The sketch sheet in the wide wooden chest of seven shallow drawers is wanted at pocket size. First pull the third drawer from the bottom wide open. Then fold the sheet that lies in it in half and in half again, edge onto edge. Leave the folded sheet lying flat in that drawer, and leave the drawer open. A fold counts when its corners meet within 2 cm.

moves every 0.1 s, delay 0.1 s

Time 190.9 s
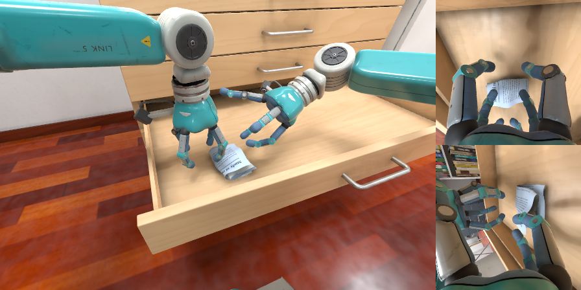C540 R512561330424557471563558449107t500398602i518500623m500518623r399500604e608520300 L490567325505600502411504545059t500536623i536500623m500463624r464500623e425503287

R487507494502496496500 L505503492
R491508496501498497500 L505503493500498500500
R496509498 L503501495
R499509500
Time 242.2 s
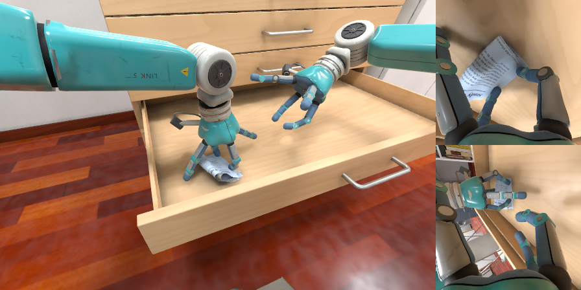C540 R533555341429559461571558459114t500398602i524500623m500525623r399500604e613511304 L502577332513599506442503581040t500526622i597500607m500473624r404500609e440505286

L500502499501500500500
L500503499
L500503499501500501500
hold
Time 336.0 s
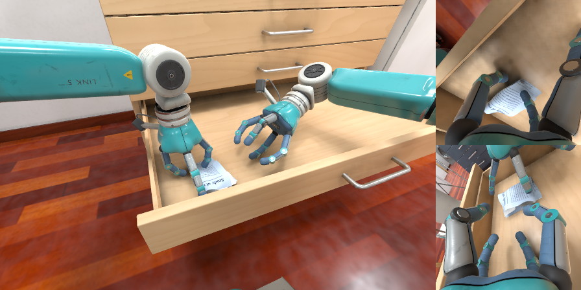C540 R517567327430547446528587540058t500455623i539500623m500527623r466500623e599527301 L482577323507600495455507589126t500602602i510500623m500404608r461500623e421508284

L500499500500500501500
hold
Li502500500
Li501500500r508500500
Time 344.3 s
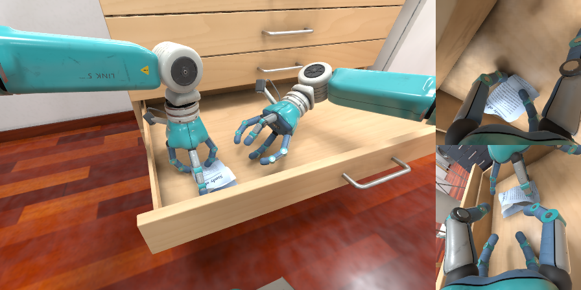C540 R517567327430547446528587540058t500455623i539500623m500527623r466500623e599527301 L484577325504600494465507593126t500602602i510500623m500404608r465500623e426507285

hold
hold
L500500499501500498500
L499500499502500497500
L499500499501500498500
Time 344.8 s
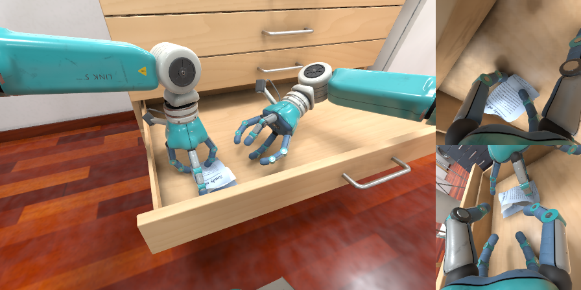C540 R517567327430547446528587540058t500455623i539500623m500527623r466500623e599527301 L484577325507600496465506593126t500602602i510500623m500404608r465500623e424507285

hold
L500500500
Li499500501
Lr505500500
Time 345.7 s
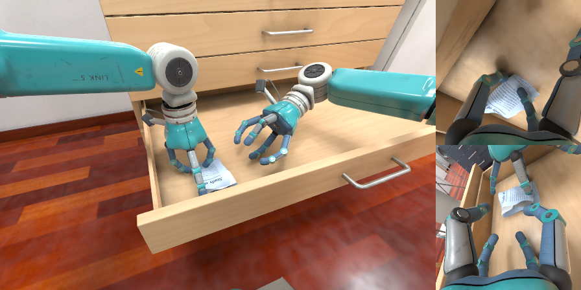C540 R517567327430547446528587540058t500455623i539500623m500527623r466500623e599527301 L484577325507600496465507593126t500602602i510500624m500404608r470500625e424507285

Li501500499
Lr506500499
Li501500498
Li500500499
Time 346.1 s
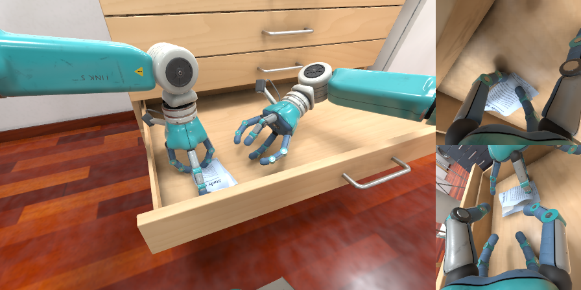C540 R517567327430547446528587540058t500455623i539500623m500527623r466500623e599527301 L484577325507600496465507593126t500602602i511500623m500404608r475500624e424507285

Li499500500
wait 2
Li500500501r501500500
Li498500500r506500501
Li497500500
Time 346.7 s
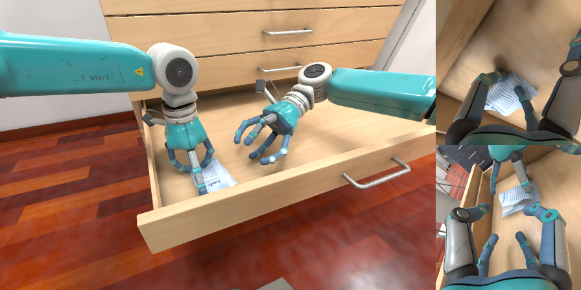C540 R517567327430547446528587540058t500455623i539500623m500527623r466500623e599527301 L484577325507600496465507594126t500602602i511500623m500404608r476500624e424507285

Li496500500
Li497500499r508500499
Li497500498r509500498
Li496500497r510500498
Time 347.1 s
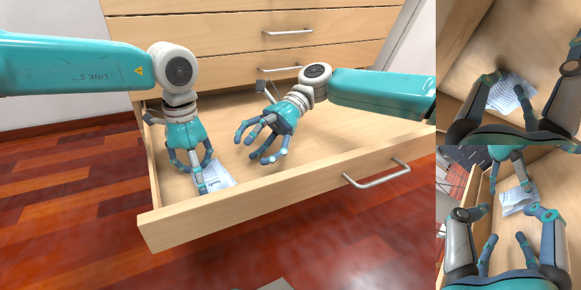C540 R517567327430547446528587540058t500455623i539500623m500527623r466500623e599527301 L484577325508600496465507594126t500602602i512500624m500404608r479500625e423507285

Li496500497r510500498
Li498500499
hold
hold
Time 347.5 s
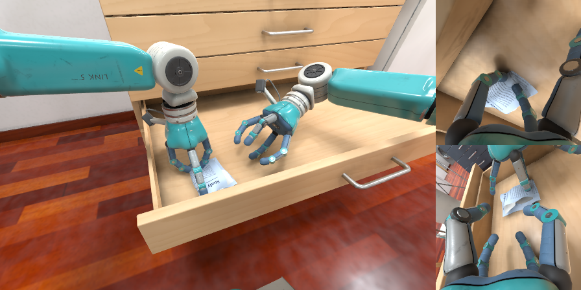C540 R517567327430547446528587540058t500455623i539500623m500527623r466500623e599527301 L484577325508600496465507594126t500602602i511500624m500404608r484500625e424507285

hold
Lr508500499
Lr509500498
Lr510500497
Lr511500496
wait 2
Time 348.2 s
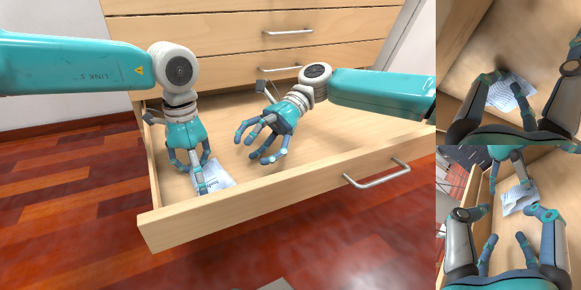C540 R517567327430547446528587540058t500455623i539500623m500527623r466500623e599527301 L484577325508600496465507594126t500602602i512500624m500404608r488500624e424507285

hold
hold
hold
Li493500498r510500494
hold
Lr510500495
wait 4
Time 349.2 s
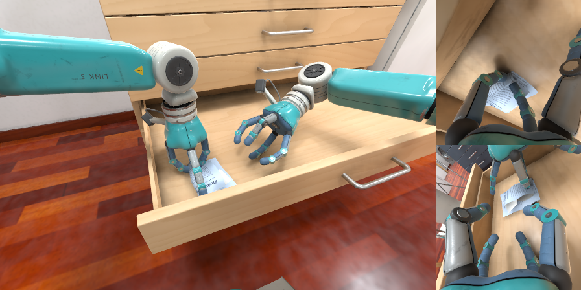C540 R517567327430547446528587540058t500455623i539500623m500527623r466500623e599527301 L484577325507600496465507593126t500602602i511500624m500404608r489500624e424507285

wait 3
L499501499
hold
hold
Li491500496r508500496
Li488500494r512500493
hold
hold
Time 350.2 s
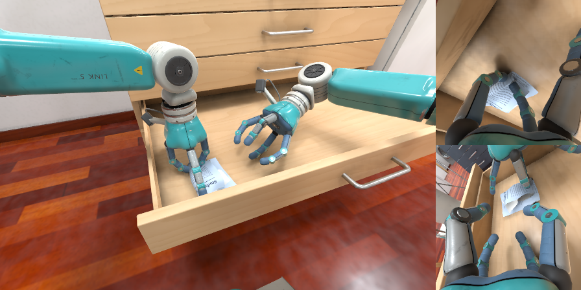C540 R517567327430547446528587540058t500455623i539500623m500527623r466500623e599527301 L484577325507600496465507593126t500602602i510500623m500404608r490500623e423507285

Li489500494
Lr512500493
hold
hold
Lr512500493
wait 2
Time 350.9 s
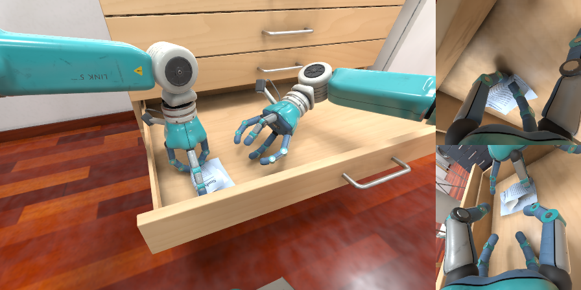C540 R517567327430547446528587540058t500455623i539500623m500527623r466500623e599527301 L484577325507600496465507593126t500602602i509500622m500404608r492500622e423507285

Lr511500493
hold
hold
hold
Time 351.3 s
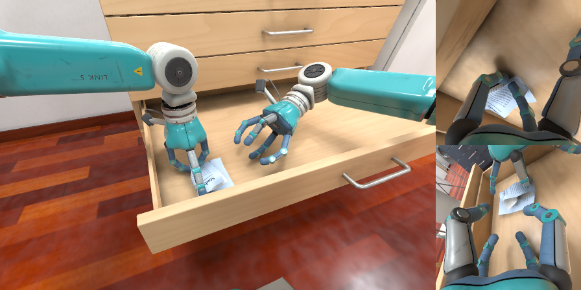C540 R517567327430547446528587540058t500455623i539500623m500527623r466500623e599527301 L484577325507600496465507593126t500602602i509500622m500404608r493500621e423507285

hold
Li505500501r494500500
hold
Lr494500500
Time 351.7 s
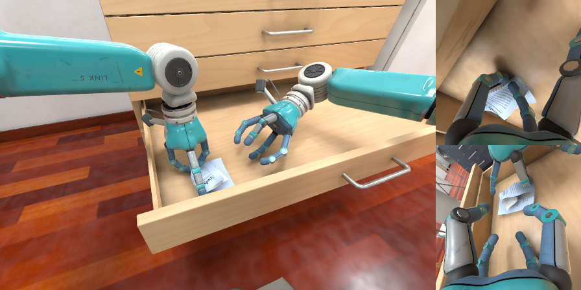C540 R517567327430547446528587540058t500455623i539500623m500527623r466500623e599527301 L484577325507600496465507593126t500602602i511500622m500404608r491500620e423507285

Li503500501r493500500
Lr492500501
Lr491500502
Lr490500502
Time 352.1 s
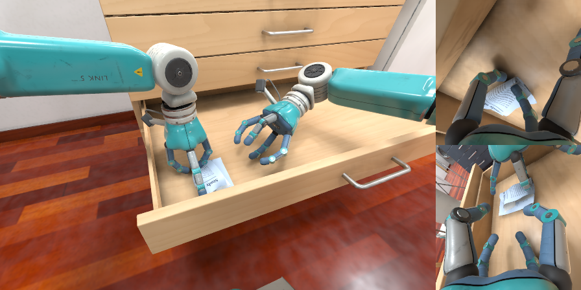C540 R517567327430547446528587540058t500455623i539500623m500527623r466500623e599527301 L484577325507600496465507593126t500602602i513500623m500404608r483500621e423507285

Lr490500502
Lr490500502
Lr490500501
Lr490500501
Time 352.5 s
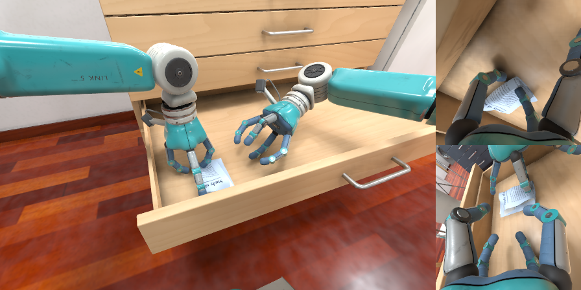C540 R517567327430547446528587540058t500455623i539500623m500527623r466500623e599527301 L484577325507600496465507593126t500602602i513500623m500404608r473500623e423507285

hold
hold
hold
Li501500501
Li502500501
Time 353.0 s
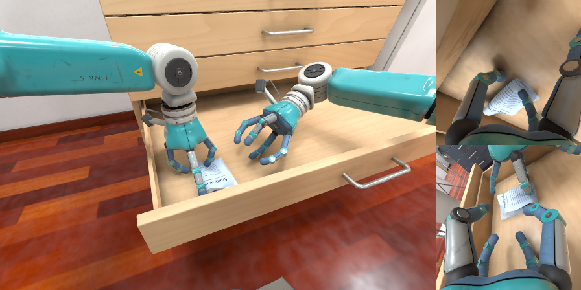C540 R517567327430547446528587540058t500455623i539500623m500527623r466500623e599527301 L484577325507600496465507593126t500602602i513500623m500404608r466500623e423507285

L501497500
L501494500i502500502
L500491499i501500501
L499490499i499500500
L500488500
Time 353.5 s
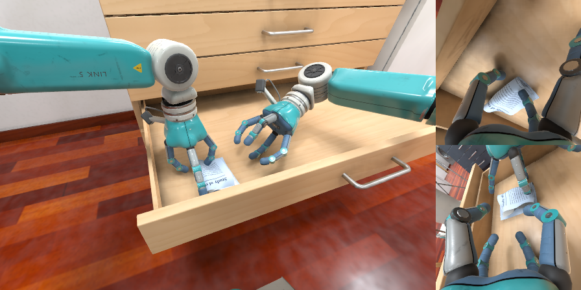C540 R517567327430547446528587540058t500455623i539500623m500527623r466500623e599527301 L484575325507600496465507593126t500602602i515500625m500404608r466500623e422506285

L501485500i499500499
L500484500i499500499
L500484500
L500484500
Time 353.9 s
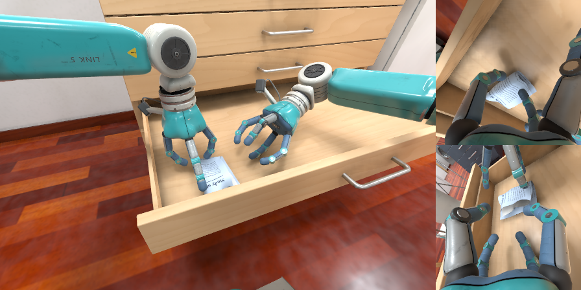C540 R517567327430547446528587540058t500455623i539500623m500527623r466500623e599527301 L484569325507600496465507593126t500602602i513500623m500404608r466500623e421504287

L500485499
L500490499
hold
hold
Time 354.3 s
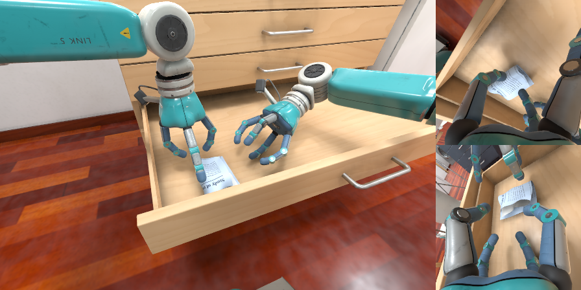C540 R517567327430547446528587540058t500455623i539500623m500527623r466500623e599527301 L484564325507600496465507593126t500602602i513500623m500404608r466500623e420502287

hold
R509499504
R520499510
R529499514
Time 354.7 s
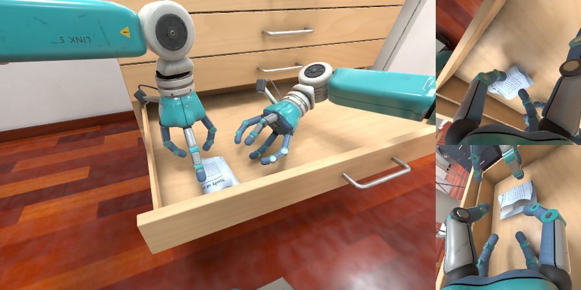C540 R518567328430547446528587540058t500455623i539500623m500527623r466500623e600526301 L484565325507600496465507593126t500602602i513500623m500404608r466500623e420502287

R533499517
R536500518
R535500518
R530500515
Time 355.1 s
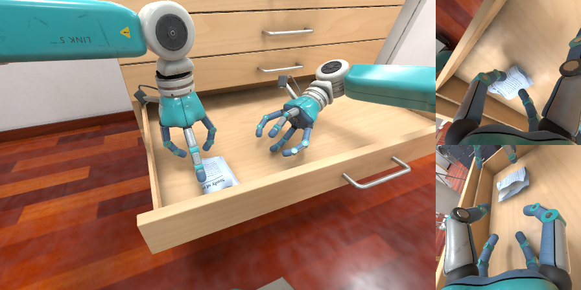C540 R534568336430547446528587540058t500455623i539500623m500527623r466500623e604522303 L484565325507600496465507593126t500602602i513500623m500404608r466500623e420502287

R523499511
R513499506
hold
hold
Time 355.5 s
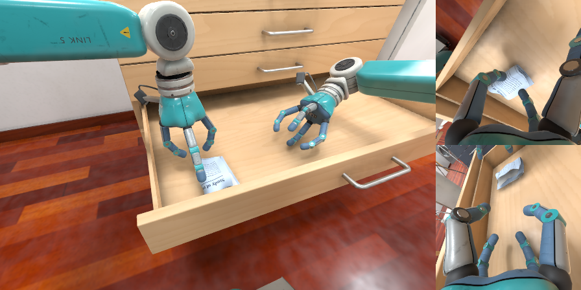C540 R542568340430547446528587540058t500455623i539500623m500527623r466500623e604520305 L484565325507600496465507593126t500602602i513500623m500404608r466500623e420502287

L500498500
hold
R500498499
R500491499t500497500i508500500m500521500r487500500 L500492499t500472520i552500503m500523515r450500494
R501478500t500489500i516500500m500529500r479500500 L499479498i581500487r445500491
R502464501t500481500i524500500m500534500r472500500 L498465496t500476516r452500487
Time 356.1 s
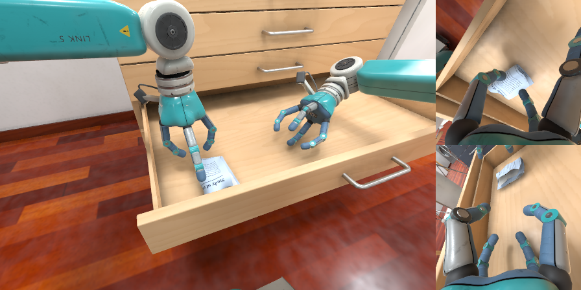C540 R542566340430547446528587540068t500454623i543500623m500535624r460500624e606519304 L484562324507600495465507593126t500590613i535500629m500412614r443500626e419500288

R503453500t500475500i527500500m500532499r471500500 L497454494t500489505r479500489
R505448499t500484500r480500499 L494450489t500496502r489500492
R509447497 L489451483i508500494r493500495
R512447495t500496499r497500499 L485454477r495500496
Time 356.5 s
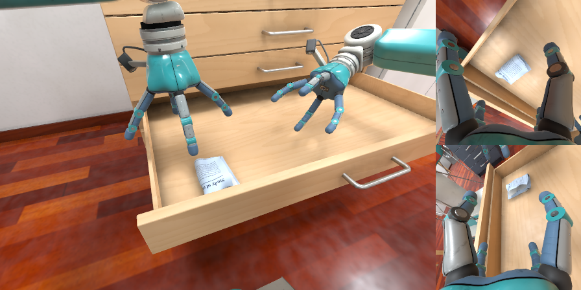C540 R544546340430547446528587540126t500429624i571500624m500571624r429500624e614510304 L482543321507600496465506593126t500573623i593500611m500426623r409500612e412492290

R515448493t500498500 L483457474r496500497
R516454493 L483462475
R514462494 L486469479e481481499
R510475495 L491479486e487480500
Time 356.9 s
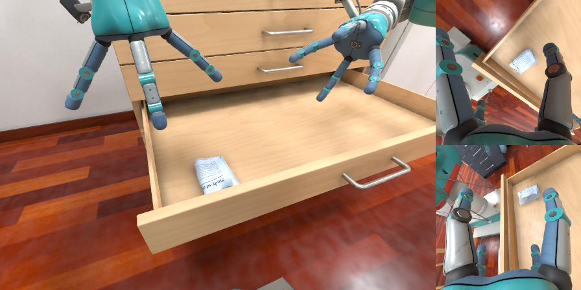C540 R551525337430547446528587540126t500427623i573500623m500573623r428500623e622500302 L474526310508600496465506593126t500573623i596500608m500427623r404500609e402485289

R505488497 L496490494e494489500
hold
hold
hold
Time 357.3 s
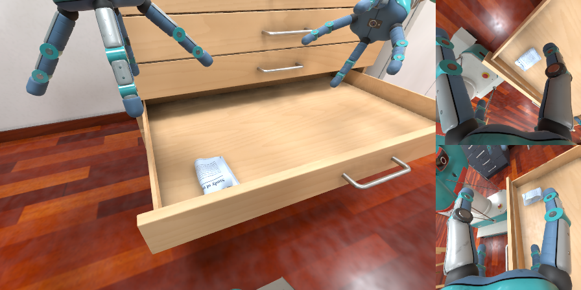C540 R552521337430547446528587540126t500427624i573500623m500573623r428500623e623499301 L473522308507600496465507593126t500573623i596500608m500427623r404500608e401482289

hold
hold
R500499500
hold
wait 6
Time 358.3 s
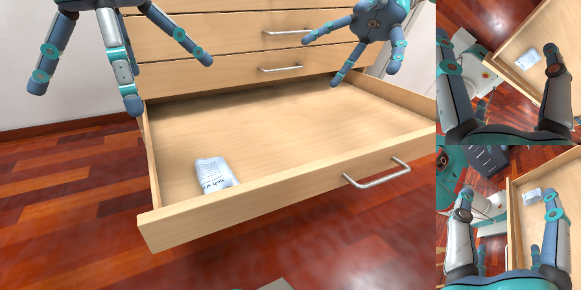C540 R552521337430547446528587540126t500427624i573500623m500573623r428500623e623499301 L473522308507600496465507593126t500573623i596500608m500427623r404500608e401482289

hold
hold
hold
hold
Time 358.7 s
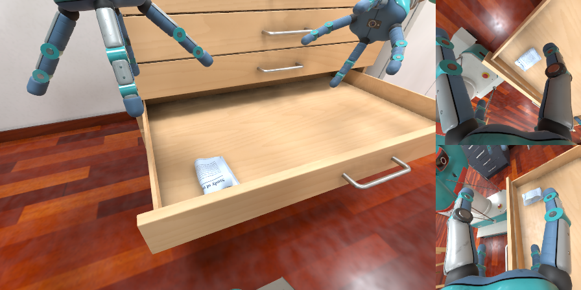C540 R552521337430547446528587540126t500427624i573500623m500573623r428500623e623499301 L473522308507600496465507593126t500573623i596500608m500427623r404500608e401482289

done
